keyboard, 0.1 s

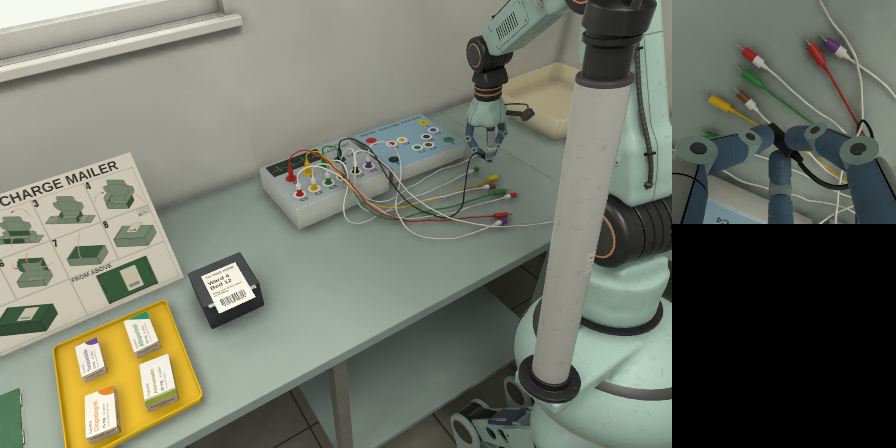R 330 646 983, 10 99 -6, -89 7 -46, 11, tips 0 -18 146, 12 3 145, -11 2 144. Base. Camera 785, -4 65 76, 100 6 0

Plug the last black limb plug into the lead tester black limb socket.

> a19 r2 w13 k2 q1 j5 x11
